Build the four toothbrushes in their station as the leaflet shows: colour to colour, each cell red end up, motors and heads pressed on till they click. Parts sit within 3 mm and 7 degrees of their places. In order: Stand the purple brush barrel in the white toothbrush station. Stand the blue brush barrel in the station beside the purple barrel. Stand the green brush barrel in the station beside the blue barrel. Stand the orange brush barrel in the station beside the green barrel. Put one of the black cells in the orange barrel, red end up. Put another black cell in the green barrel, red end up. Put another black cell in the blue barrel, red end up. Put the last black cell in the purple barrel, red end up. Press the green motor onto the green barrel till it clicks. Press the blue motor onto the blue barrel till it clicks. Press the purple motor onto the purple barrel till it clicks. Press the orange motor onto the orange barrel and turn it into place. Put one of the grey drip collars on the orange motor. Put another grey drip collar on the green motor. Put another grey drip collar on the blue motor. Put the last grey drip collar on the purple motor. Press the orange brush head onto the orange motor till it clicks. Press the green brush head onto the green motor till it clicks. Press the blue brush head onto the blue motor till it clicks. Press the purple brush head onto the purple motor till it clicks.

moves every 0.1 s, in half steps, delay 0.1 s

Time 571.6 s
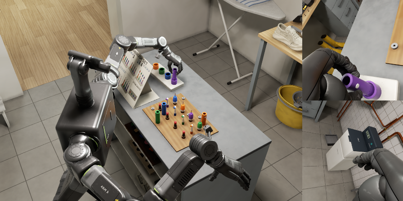C543 R561748417500600500599500489096t515488623i521606624m504606625r487607622l472604602e480734374 L526817662501600500404501527019t514471624i524436625m506437625r490457556l478458551e449741626

L499522498
L499518498
L499514498
L497510499
L499506498
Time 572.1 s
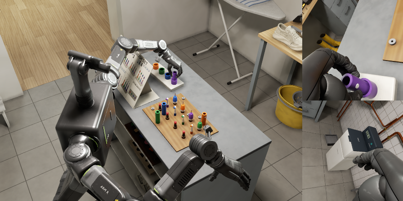C543 R560748416500600500599500489096t515488623i521606624m504606625r487607622l472604602e480734374 L526822663501600500404501527019t514471624i524437625m506437625r490457556l478458551e451743626

Lt501487497m500507497
Lt501486496i499506498
L499502498t501484496i498507498m500508497
Lt501487496i499506498m500506497
Lt500496499i500502499m500502499
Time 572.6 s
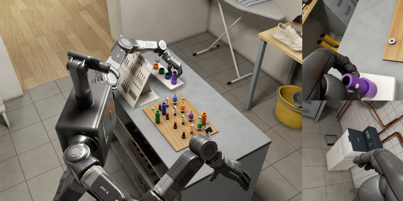C543 R560748417500600500599500489096t515488623i521606624m504606625r487607622l472604602e480734374 L526822663501600500404501527019t514472624i523437625m506438625r490457556l478458551e451743626

L499500498t500501500i500499500m500499500
Lt500501500i500498500m500498500
L501498497t500502500i500498500m500498500
L498494496t500502500i500497500m500497500
L498486496t500505500i500494501m500494501r500501501l500501501
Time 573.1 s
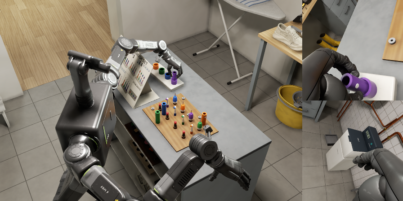C543 R561748417500600500599500489096t515488623i521606624m504606625r487607622l472604602e480734374 L526823663501600500404501527024t514474624i524435625m506436625r490457556l478458551e451743626

L499470498t500510500i500489501m500488501r500501502l501503503
L498454496t501511500i500488500m500487500r500502506l500501504
L495436491m500491500r500501505l501501503
L493428477t501503500l501500506
L484436447500498500500t500501500i500499500r500502503
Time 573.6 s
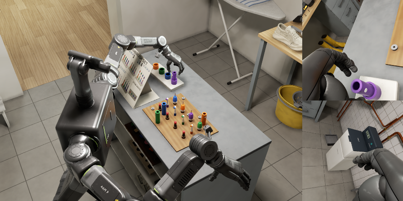C543 R561748416500600500599500489096t515488623i521606624m504606625r487607622l472604602e480734374 L526812661501600500404501527049t515486624i524421625m507421625r490459561l478461555e447738626

L477454415500494500500r500502503
L470472398500492500500r500501503
L469482392499492498500l500500501
L469488392498494501500
L471490391498494501500r500499501
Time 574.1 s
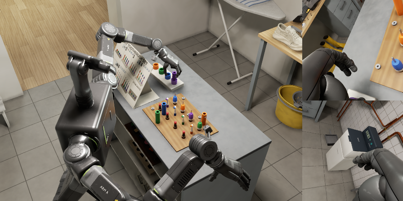C543 R560748416500600500599500489096t515488623i521606624m504606625r487607622l472604602e480734374 L519803636501600501402500521050t515486624i524421625m507421625r490461565l479461560e431717624

L472492393498492501500r500499501
L472494393498492501500e516420469
L471500391498492501500
L473510395500492500500
L477522406500494500500
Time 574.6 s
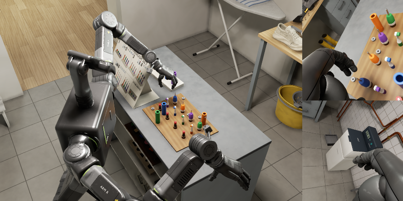C543 R560747416500600500599500489096t515488623i521606624m504606625r487607622l472604602e480733374 L511803608500600501401500513050t515486624i524421625m507421625r490460566l479461560e438696615

L480530425498496501500
L485536449
L492538471499498498500
L494536485e530526510
L497528495500500500500e515526512
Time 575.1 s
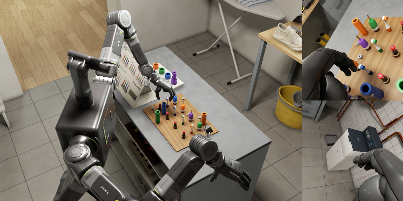C543 R561748416500600500599500489096t515488623i521606624m504606625r487607622l472604602e480734374 L508812595500600500401500511050t515486624i524421625m507421625r490460566l479461560e453694612

L497516499
hold
hold
hold
L498514496t500495500i500505500m500505500
L496530497
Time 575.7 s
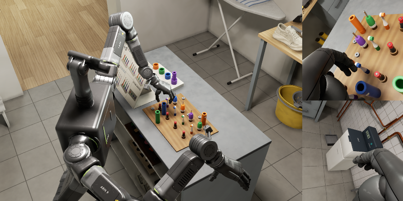C543 R560748416500600500599500489096t515488623i521606624m504606625r487607622l472604602e480734374 L508815595500600500401500511050t515486624i524421625m507421625r490460566l479461560e455697613

L497540499t500495500i500505500m500505500
L498540501t500496500i500505500m500505500
L497534499t500496500i500505500m500505500
L497526499t500496500i500505500m500505500
L499512498t500496500i500505500m500505500
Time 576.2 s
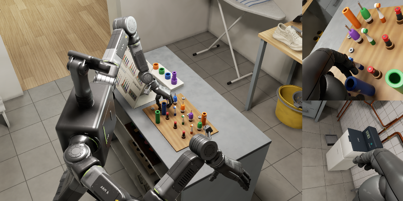C543 R561748417500600500599500489096t515488623i521606624m504606625r487607622l472604602e480734374 L508825595500600500401500511034t515479624i524429625m506430625r490460566l479461560e459706617

Lt500496500i500505500m500505500
Lt500495500i500505500m500505500
Lt500495500i500505500m500505500
Lt500495500i500505500m500505500
Lt500500499i500505500m500501500
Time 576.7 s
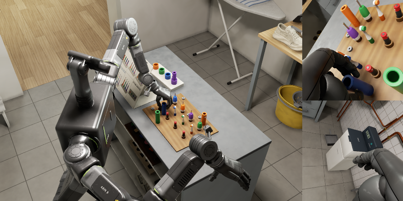C543 R560748416500600500599500489096t515488623i521606624m504606625r487607622l472604602e480734374 L508826595500600500401500511023t515474625i524436625m506436626r490460566l479461560e459707617

Lt500497499i500501499m500502499
L497496499t500490498i499503499m500504498r500500499l500500499
L499486498t501483496i499505498m499507497r500500497l500500497
L500470500t501486497l501500497
L499452503i499506498r500500497
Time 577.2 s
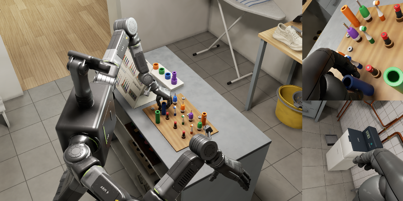C543 R561748417500600500599500489096t515488623i521606624m504606625r487607622l472604602e480734374 L508825595500600500401500511019t515472624i524438625m506437626r490460564l478461558e458704616

L498438505500498500500r500500497l501499498
L499424516500496500500l501500498
L503416532500496500500r500500497l500500498
L504420556500496500500r500500497l500500498
L506434578500494500500
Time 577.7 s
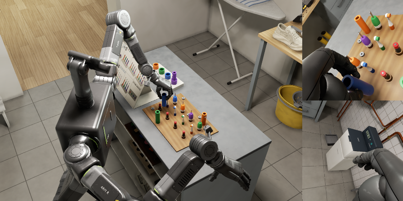C543 R561748416500600500599500489096t515488623i521606624m504606625r487607622l472604602e480734374 L508809599500600500400500509019t515472624i524438625m506437625r490460560l479460555e449692611

L507458593500494500500r500499498l500499498
L510476603500494500500e432552530
L512492606500494500500e457560531
L513502604500494500500t500486496i499506498r499499499l500499499
L513512604501492502500t500485496i499507498m500508497
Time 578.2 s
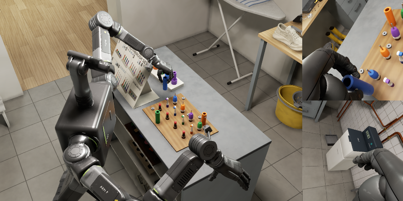C543 R560747417500600500599500489096t515488623i521606624m504606625r487607622l472604602e480733374 L510799624500600500400500504019t515472624i524438625m506437625r491459558l479459552e428701617

L512514602501492502500t501483495i498508498r499499499l500499499
L510516603502492499500t501482495m500509497r500499499
L510516603502494499500
L510516603502494499500r500499499
L509514597
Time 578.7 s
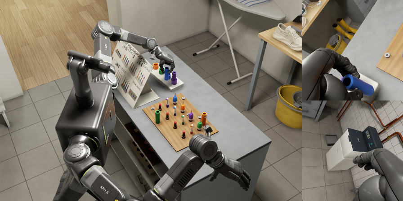C543 R560748416500600500599500489096t515488623i521606624m504606625r487607622l472604602e480734374 L514803652500600499400500497019t515471624i523438626m506437626r490458556l478458551e428719624

L509514588503496501500
L507512571503496501500
L506512551
L502514535502498499500
L501518520
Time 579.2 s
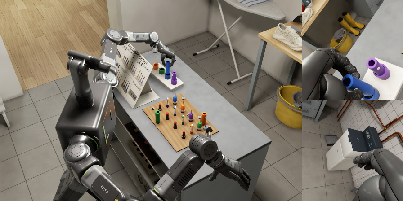C543 R560748417500600500599500489096t515488623i521606624m504606625r487607622l472604602e480734374 L516808673500600500400500494019t515471624i523438626m506437626r490457556l478458551e438732627

L500516509
L498510501
hold
L499498498
hold
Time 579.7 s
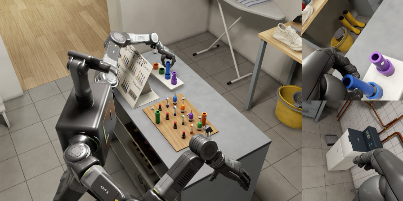C543 R560748416500600500599500489096t515488623i521606624m504606625r487607622l472604602e480734374 L516812677500600500400500494019t515471624i523438626m506437626r490457556l478458551e441735627

hold
L499500494502500499500
L498504492503500496500
L497510495
L498516496
L499524498
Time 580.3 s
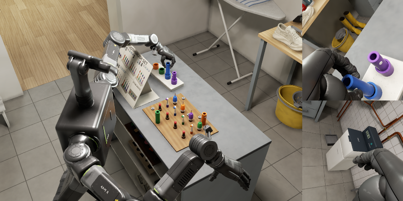C543 R560748416500600500599500489096t515488623i521606624m504606625r487607622l472604602e480734374 L516813676502600501400502494019t515471624i523438626m506437626r490457556l478458551e440735627

L499526498
L499522498
L499516498
L499514498t500483495i499509497m500510496
L499510498
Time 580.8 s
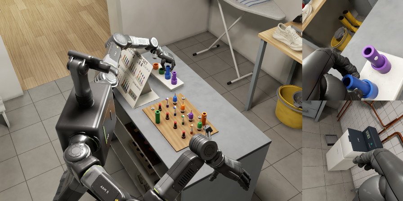C543 R560748417500600500599500489096t515488623i521606624m504606625r487607622l472604602e480734374 L516820676502600501400502494019t515471624i523438626m506437626r490457556l478458551e443737627

L499504498
hold
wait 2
Lt500491498i499504499m500505498
L499498498t499500500i500500501m500501500
Lt500501500i500499500m500499500
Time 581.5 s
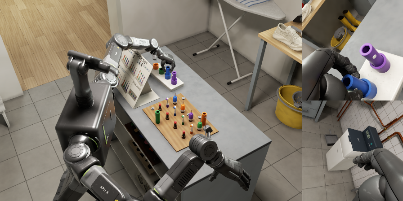C543 R560748416500600500599500489096t515488623i521606624m504606625r487607622l472604602e480734374 L516821676502600501400502494019t515472624i524438625m506437626r490457556l478458551e444738627

L499496498t500501500i500498500m500498500
L499494498t500501500m500498500
L499488498t500502500i500497500m500497500
L498472496t500508500i500491500m500491500r500500503l500502502
L500456496t500512500i500486500m500487500r500501504l501502503
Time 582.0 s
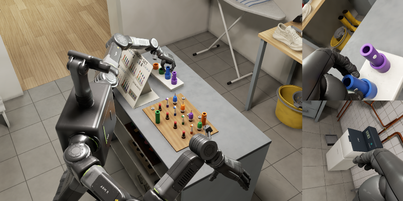C543 R560748417500600500599500489096t515488623i521606624m504606625r487607622l472604602e480734374 L516821676502600501400502494024t514474625i524436626m506434626r490457556l478458551e444738627

L502440490i500487500m500488500r500502507l501502506
L502432479499502498500m500493499
L509444448500508500500m500498499r500499503
L519464418498514501500t501500500r500500502l500500502
L525482400498518501500r500500502l500500502
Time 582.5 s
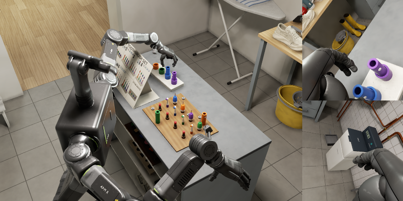C543 R560748416500600500599500489096t515488623i521606624m504606625r487607622l472604602e480734374 L517807671502600501400502496050t514486625i524421626m506421625r490459563l479461557e436730627

L525494395500520500500e492478497
L520502395500524500500e496482497
L513506394498526501500r500501501e496486497
L504504394498526501500
L494506393500528500500
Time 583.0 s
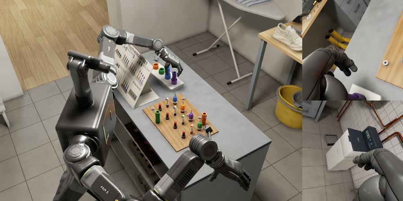C543 R560747416500600500599500489096t515488623i521606624m504606625r487607622l472604602e480733374 L523806644501600501401501516050t515486625i524420626m506421625r490459565l479461559e433724626

L486504395500528500500
L479506394498528501500
L472506397498528501500
L466506398498528501500
L459504402500526500500
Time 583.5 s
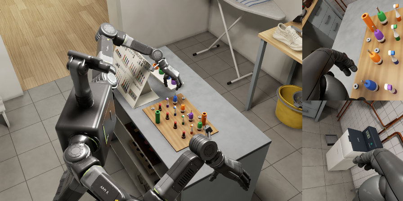C543 R560748416500600500599500489096t515488623i521606624m504606625r487607622l472604602e480733374 L519808616501600500408501540050t515486625i524420626m506421625r490460566l479461559e431721625

L455504404500526500500
L453506407498524501500
L450506411498520501500e501476493
L450504420500516500500
L455504431500514500500
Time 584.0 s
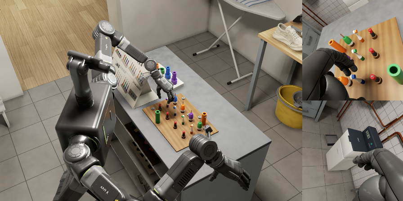C543 R560748417500600500599500489096t515488623i521606624m504606625r487607622l472604602e480734374 L506810590501600500420500561050t515486625i524420626m506421625r490460566l479461559e429714623

L465506446498510501500
L474510462498506501500
L483518475500504500500
L490522485
L496514493
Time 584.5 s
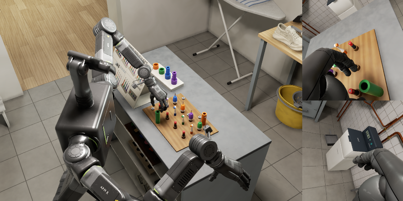C543 R560747416500600500599500489096t515488623i521606624m504606625r487607622l472604602e480734374 L498814579500600500425500566050t515486625i524420626m506421625r490460566l479461559e433712622

hold
hold
hold
L501514497t500495500i500506500m500505501
L502532499m500505501
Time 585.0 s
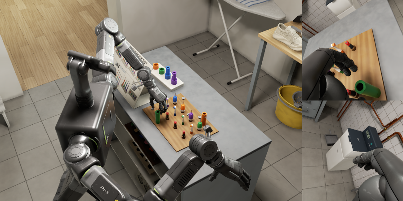C543 R560747416500600500599500489096t515488623i521606624m504606625r487607622l472604602e480734374 L498816578501600500425500566048t515485625i524421626m506422625r490460566l479461559e435713623

L502540499t500495500i500506500m500505500
L500540500t500495500i500507500m500506500
L497534499t500495500i500507500m500506500
L498526496t500495500i500507500m500506500
L499512498t500495500i500507500m500506500
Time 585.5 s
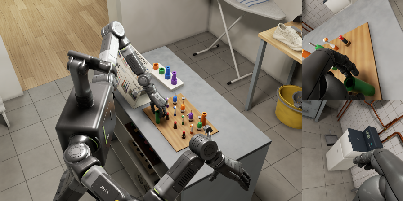C543 R560748417500600500599500489096t515488623i521606624m504606625r487607622l472604602e480734374 L498826578500600500425500566030t515477625i524433626m506431626r490460566l479461559e442718624

Lt500495500i500507500m500506500
Lt500495500i500507500m500506500
Lt500497499m500506499
Lm500502499
Lt500490498i499505498m500503498r500500499
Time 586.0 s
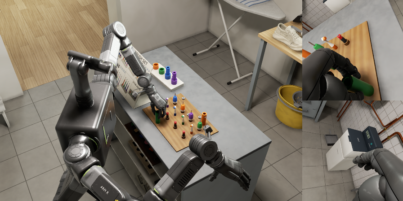C543 R560748416500600500599500489096t515488623i521606624m504606625r487607622l472604602e480734374 L498827578500600500425500566021t515475625i524439626m506438626r490460566l479461559e443718624

Lt501483496i498508497m500505497r500500497l500500497
L499496498t502479494i498510496m500508497l501500497
L500484500r500500497
L501468502500498500500r500500497l501499498e466494499
L505452511500492500500i498511497m499509497l501500498
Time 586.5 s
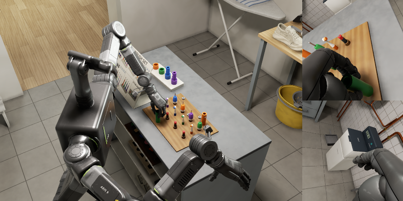C543 R561748416500600500599500489096t515488623i521606624m504606625r487607622l472604602e480734374 L499824579500600500425500566018t514472624i524439626m507437625r490460562l479460556e440717624

L511442526500486500500t503482495m499509496r500500497l500500498
L521438545500476500500i498511496r500500497l500500498
L533440564500468500500
L538448575500464500500r500499498l500499498
L537456576500462500500
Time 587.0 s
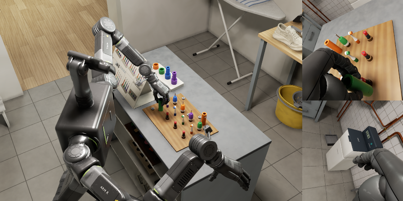C543 R560747416500600500599500489096t515488623i521606624m504606625r487607622l472604602e480734374 L504810590500600500413500550018t515472624i525440626m506438625r490460559l479460553e430711622

L536464574500462500500
L534470570500462500500t503481495m500508497r500499499l500499499
L534474566500462500500
L533476564503460501500
L530476563502460499500r499499499
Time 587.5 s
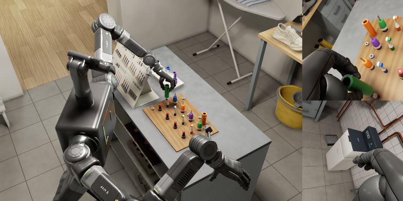C543 R560747417500600500599500489096t515488623i521606624m504606625r487607622l472604602e480734374 L513802609500600499401500516018t515472625i525440626m506438625r490459557l478459552e431704619

L529478561500462500500
L527478562500462500500
L523480562502462499500
L521478563502462499500
L518478561502462499500
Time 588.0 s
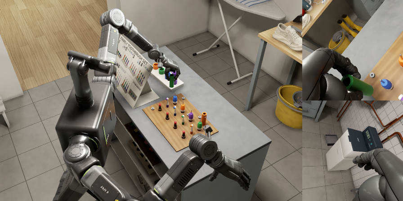C543 R560748417500600500599500489096t515488623i521606624m504606625r487607622l472604602e480734374 L521797627500600500402500480018t515472625i525440626m506438625r490458556l478458551e444693612

L510478563502462499500t504481494r500499499
L501478563502460499500
L487480563500460500500
L479480565500460500500
L476482564500462500500
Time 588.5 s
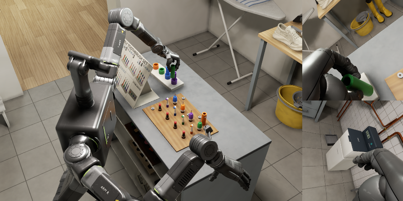C543 R561748416500600500599500489096t515488623i521606624m504606625r487607622l472604602e480734374 L521792645500600499417500444018t516472624i525439626m506438625r490457556l478458551e456686605

L476484564501462502500
L477484568503462501500
L477488568502462499500
L475492569500460500500
L474496572500460500500
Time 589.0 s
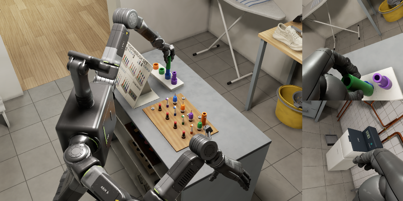C543 R561748416500600500599500489096t515488623i521606624m504606625r487607622l472604602e480734374 L516790662501600499439500421018t516472624i525439626m506438625r490457556l478458551e461686603

L473502575503462501500e519528515
L472512577503462501500e516538523
L473528579502462499500e525552527
L474544576500462500500e532566528
L480558557500468500500e532570527
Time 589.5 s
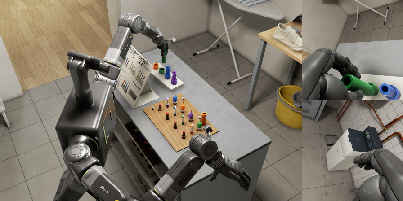C543 R560748417500600500599500489096t515488623i521606624m504606625r487607622l472604602e480734374 L509796685500600499474499403018t516472624i525439626m506438625r490457556l478458551e468699610

L485564537503474501500e531566520
L491554518503482501500e528552510
L495542507502488499500e526542507
L496530502502494499500e516530505
L496524500
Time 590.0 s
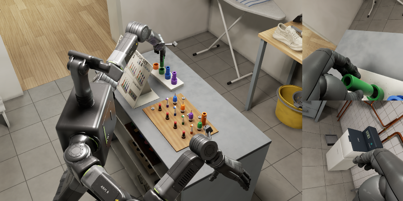C543 R561748416500600500599500489096t515488623i521606624m504606625r487607622l472604602e480733374 L507810691500600500489500401018t516472624i525439626m506438625r490457556l478458551e474712613

L497512499
hold
hold
hold
L496502493501500497500i497512496
L495506491503500496500
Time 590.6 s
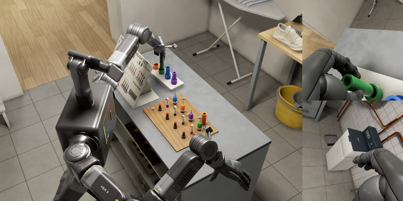C543 R561748416500600500599500489096t515488623i521606624m504606625r487607622l472604602e480734374 L507812691500600500489500401018t516472624i525439626m506438625r490457556l478458551e475713613

L496514493
L497520495
L496524497
L497526499
L499522498
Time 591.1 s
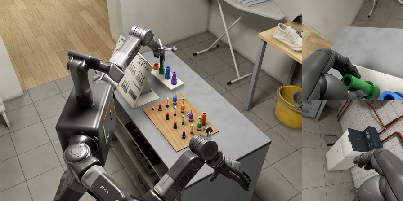C543 R561748416500600500599500489096t515488623i521606624m504606625r487607622l472604602e480733374 L506817690501600501489501401018t516472624i524439626m506438625r490457556l478458551e478717613

L498516496
L498512496
L496510497
hold
L497500499
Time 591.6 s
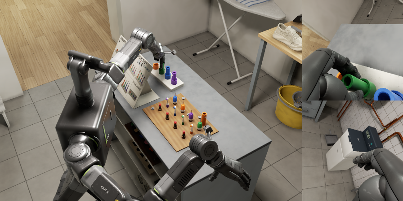C543 R561748416500600500599500489096t515488623i521606624m504606625r487607622l472604602e480733374 L506822690501600501489501401018t516472624i524439626m506438625r490457556l478458551e479721613

hold
hold
Lt501486496i498509497m500505498
L499496498t500495499i499503499m500502499
Lt500501500i500499500m500499500
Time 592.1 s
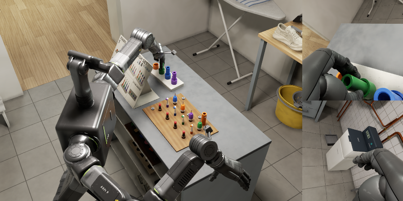C543 R561748416500600500599500489096t515488623i521606624m504606625r487607622l472604602e480733374 L506822690502600501489501401019t515473624i524439626m506438625r490457556l478458551e479721613

L498494496i500499500m500499500
L498492496t501501500i500498500m500498500
L499486498t501502500i500498500m500498500
L497470499t500505500i500493500m500494500r500501501l500501501
L499454494t500510500i500487500m500489500r500503503l500501504
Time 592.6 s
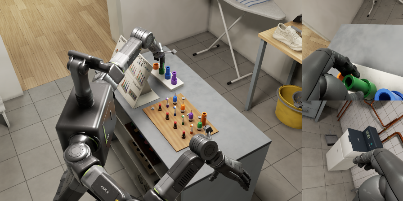C543 R561748417500600500599500489096t515488623i521606624m504606625r487607622l472604602e480733374 L506819690502600501489501401026t516476625i524435626m506434625r490458556l478459551e478718613

L506444481500504500500t499512500i500485500m500487500r500502506l500501503
L516442465500510500500t499507500i500490499m500490500r500501504l501501506
L527458439500522500500r500500503l501501504
L537482418500532500500r500500502l501501504
L539494415500538500500r500500502
